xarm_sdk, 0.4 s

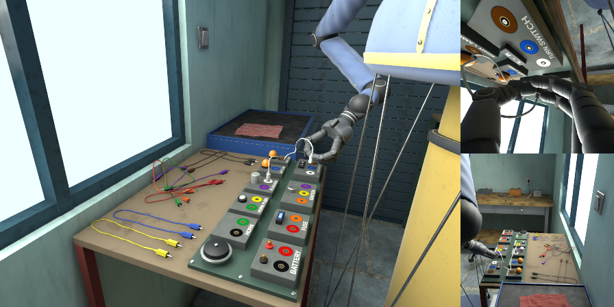R 216 -288 90, 71 24 -67, -42 90 -13, 0, tips 0 -12 159, 15 -2 157, -15 16 162. Base. Camera 600 580 453, -10 -93 -36, -99 10 1
arm.set_servo_cartesian([216.3, -287.7, 90.1, -169.0, 47.2, -146.7])
arm.set_gripper_position(0)
arm.move_thumb(0.0, -11.5, 159.1)
arm.move_index(15.2, -1.7, 157.0)
arm.move_middle(-15.2, 15.8, 162.1)
base.move(0.0, 0.0, 0.0)

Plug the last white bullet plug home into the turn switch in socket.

arm.set_servo_cartesian([211.0, -287.5, 79.3, -167.7, 47.1, -145.7])
arm.move_thumb(0.0, 6.5, 147.1)
arm.move_index(15.2, -8.7, 152.0)
arm.move_middle(-15.2, -5.2, 151.1)
